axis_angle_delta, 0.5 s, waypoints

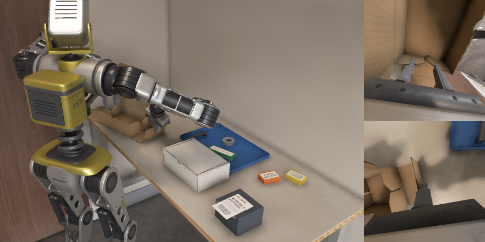R 369 -165 59, 36 19 -91, -29 -91 -30, 0. L 475 152 82, 1 0 -100, -95 31 -1, 48. Base. Camera -962 -825 865, 82 33 -46, 38 -93 1

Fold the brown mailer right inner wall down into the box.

right position: 0.8 2.9 3.2; rotation: -0.15 -0.94 -0.30 8.0; gripper: 2.7
left position: -0.2 0.1 -0.9; rotation: 0.11 0.99 -0.02 0.6; gripper: 4.8
base: 0.0 0.0 0.0
